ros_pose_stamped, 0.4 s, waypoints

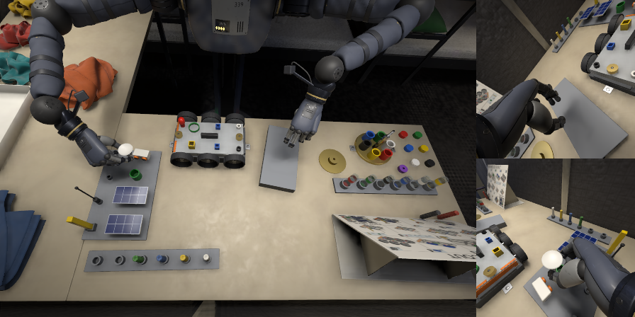R 550 -307 105, -22 55 -80, 93 38 0, 3, tips 15 34 124, 16 58 125, 7 45 63, -10 43 56, -22 42 51. L 479 210 133, 0 -1 -100, -91 42 0, 32, tips 15 -23 124, 24 -70 125, 6 -70 125, -10 -40 66, -21 -39 60. Base. Camera 883 -7 744, -46 6 -89, 1 100 6
right_pose: {position: {x: 0.5498, y: -0.3072, z: 0.1050}, orientation: {x: -0.530, y: -0.787, z: -0.176, w: 0.261}}
right_gripper: {position: 0.0026}
right_thumb: {thumb_x: 0.0153, thumb_y: 0.0340, thumb_z: 0.1237}
right_index: {index_x: 0.0158, index_y: 0.0584, index_z: 0.1249}
right_middle: {middle_x: 0.0065, middle_y: 0.0447, middle_z: 0.0627}
right_ring: {ring_x: -0.0102, ring_y: 0.0428, ring_z: 0.0558}
right_little: {little_x: -0.0222, little_y: 0.0419, little_z: 0.0507}
left_pose: {position: {x: 0.4791, y: 0.2098, z: 0.1334}, orientation: {x: 0.538, y: -0.843, z: 0.003, w: 0.001}}
left_gripper: {position: 0.0324}
left_thumb: {thumb_x: 0.0152, thumb_y: -0.0228, thumb_z: 0.1240}
left_index: {index_x: 0.0238, index_y: -0.0701, index_z: 0.1253}
left_middle: {middle_x: 0.0059, middle_y: -0.0703, middle_z: 0.1250}
left_ring: {ring_x: -0.0100, ring_y: -0.0402, ring_z: 0.0662}
left_little: {little_x: -0.0211, little_y: -0.0386, little_z: 0.0599}
base: {forward: 0.0000, left: 0.0000, turn_left: 0.000}

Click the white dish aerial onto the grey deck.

right_pose: {position: {x: 0.5044, y: -0.2009, z: 0.1283}, orientation: {x: -0.423, y: -0.849, z: -0.144, w: 0.282}}
right_gripper: {position: 0.0005}
right_thumb: {thumb_x: 0.0163, thumb_y: 0.0476, thumb_z: 0.1195}
right_index: {index_x: 0.0178, index_y: 0.0447, index_z: 0.1199}
right_middle: {middle_x: 0.0065, middle_y: 0.0447, middle_z: 0.0625}
right_ring: {ring_x: -0.0108, ring_y: 0.0437, ring_z: 0.0554}
right_little: {little_x: -0.0218, little_y: 0.0419, little_z: 0.0507}
left_pose: {position: {x: 0.4792, y: 0.2097, z: 0.1336}, orientation: {x: 0.538, y: -0.843, z: 0.003, w: 0.001}}
left_gripper: {position: 0.0321}
left_thumb: {thumb_x: 0.0150, thumb_y: -0.0227, thumb_z: 0.1240}
left_index: {index_x: 0.0238, index_y: -0.0703, index_z: 0.1254}
left_middle: {middle_x: 0.0059, middle_y: -0.0704, middle_z: 0.1250}
left_ring: {ring_x: -0.0101, ring_y: -0.0403, ring_z: 0.0662}
left_little: {little_x: -0.0207, little_y: -0.0386, little_z: 0.0599}
